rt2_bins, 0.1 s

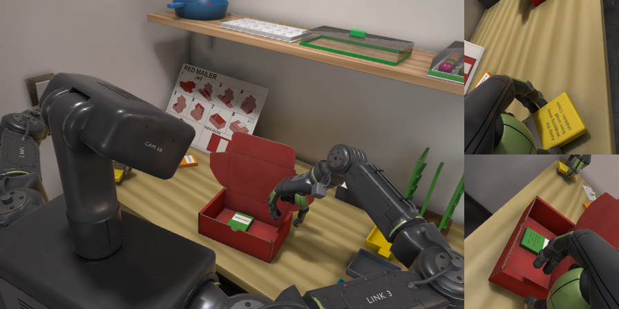R 481 -123 129, 0 0 -100, 7 100 0, 36, tips 15 21 125, 24 72 125, 6 73 125, -10 40 66, -22 39 60. L 523 488 35, 0 0 -100, -37 93 0, 52, tips 15 -15 124, 23 -82 125, 6 -82 125, -10 -42 56, -22 -41 51. Base. Camera -229 -314 715, 78 39 -50, 47 -88 6

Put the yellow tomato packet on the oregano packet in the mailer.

0 128 128 128 128 128 128 158 128 128 128 128 128 128 128 128 128 128 128 128 128 128 128 128 127 144 128 128 128 156 128 128 128 128 128 128 128 128 128 128 128 128 128 128 128 128 128 128
